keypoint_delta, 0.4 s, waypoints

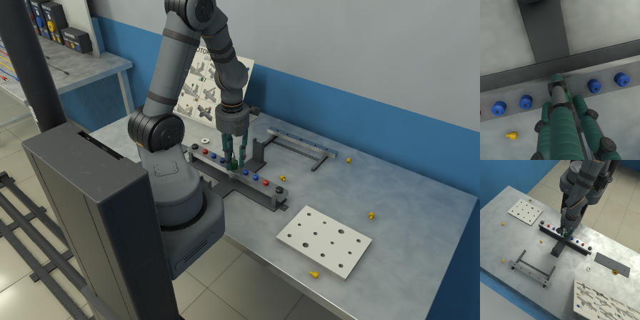R -28 698 901, 0 100 0, -99 0 17, 36. Base. Camera 777, -1 61 79, 100 1 0

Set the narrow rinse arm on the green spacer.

R500483500500499500500499500 B500500500
